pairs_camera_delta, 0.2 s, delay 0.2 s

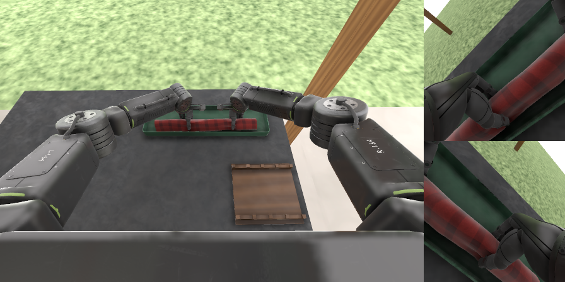R 91 -83 793, 0 75 66, -2 -66 75, 26, tips 14 3 104, 19 43 106, 1 42 107, -12 42 103, -24 42 93. L -98 -81 792, 0 75 66, 0 66 -75, 27, tips 13 -5 104, 20 -45 107, 6 -45 107, -11 -47 102, -23 -48 91. Base. Head 0 59. Camera 664, 0 -51 -86

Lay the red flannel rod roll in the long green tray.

R: position x=+0 y=-5 z=+11 rotation rx=+2.5 ry=+0.3 rz=+0.4 grip=-15 thumb thumb_x=+1 thumb_y=+33 thumb_z=-6 index index_x=-3 index_y=-17 index_z=-8 middle middle_x=+3 middle_y=-9 middle_z=-5 ring ring_x=+2 ring_y=-6 ring_z=-3 little little_x=+1 little_y=-2 little_z=-1 | L: position x=+0 y=-6 z=+11 rotation rx=+2.5 ry=+0.0 rz=-0.1 grip=-15 thumb thumb_x=+2 thumb_y=-35 thumb_z=-7 index index_x=-4 index_y=+18 index_z=-8 middle middle_x=-3 middle_y=+10 middle_z=-5 ring ring_x=+0 ring_y=+2 ring_z=-1 little little_x=+0 little_y=+0 little_z=+1 | base forward=+0 left=+0 turn_left=+0.0
